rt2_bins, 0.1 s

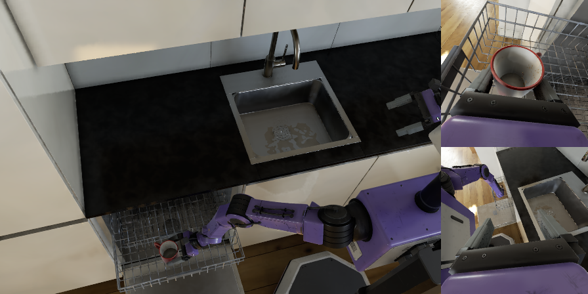R 336 -65 1241, 18 79 -59, 98 -19 5, 94. L 295 716 621, 2 86 -52, 100 -2 0, 78. Camera -238 711 2191, 52 -18 -83, -26 -97 4

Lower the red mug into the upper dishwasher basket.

0 128 128 128 128 128 128 0 128 128 128 128 128 128 70
